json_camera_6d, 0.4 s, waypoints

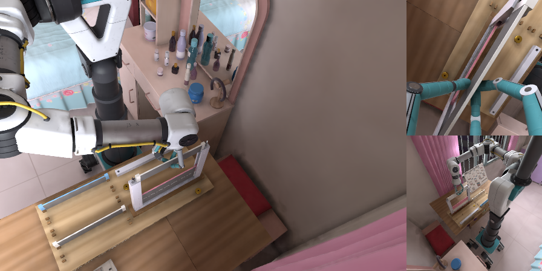R -108 89 930, -15 55 82, -55 -74 39, 5, tips 0 -12 199, 5 6 198, -5 6 198. Base. Camera 1109, 15 -54 -83
{"arm": {"position": [-0.108, 0.089, 0.930], "rotation": [-0.825, 0.393, -0.407, -0.547, -0.739, 0.394], "gripper": 0.005, "thumb": [0.000, -0.012, 0.199], "index": [0.005, 0.006, 0.198], "middle": [-0.005, 0.006, 0.198]}, "base": [0.000, 0.000, 0.000]}

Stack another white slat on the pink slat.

{"arm": {"position": [-0.119, 0.124, 0.985], "rotation": [-0.825, 0.393, -0.407, -0.546, -0.739, 0.394], "gripper": 0.000, "thumb": [0.000, -0.001, 0.195], "index": [-0.003, -0.002, 0.194], "middle": [0.003, -0.002, 0.194]}, "base": [0.000, 0.000, 0.000]}
